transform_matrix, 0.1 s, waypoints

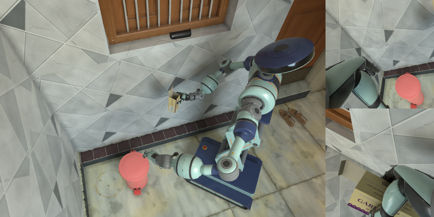R 566 68 951, 23 96 13, 97 -23 -4, 59, tips 15 10 124, 21 84 125, 4 84 125, -13 86 122. L 467 577 965, 7 -2 -100, -96 28 -8, 96, tips 15 12 123, 21 -106 124, 4 -106 125, -13 -107 122. Camera 150 1110 2301, 27 -55 -79, -89 -45 1
right matrix: 0.007 0.972 0.233 0.566 -0.135 -0.230 0.964 0.068 0.991 -0.039 0.130 0.951; gripper: 0.059; thumb: 0.015 0.010 0.124; index: 0.021 0.084 0.125; middle: 0.004 0.084 0.125; ring: -0.013 0.086 0.122
left matrix: -0.284 -0.956 0.074 0.467 -0.959 0.284 -0.021 0.577 -0.001 -0.077 -0.997 0.965; gripper: 0.096; thumb: 0.015 0.012 0.123; index: 0.021 -0.106 0.124; middle: 0.004 -0.106 0.125; ring: -0.013 -0.107 0.122

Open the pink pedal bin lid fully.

right gripper: 0.044; thumb: 0.015 0.023 0.123; index: 0.021 0.079 0.125; middle: 0.004 0.078 0.124
left matrix: -0.270 -0.960 0.074 0.462 -0.963 0.270 -0.019 0.584 -0.001 -0.077 -0.997 0.961
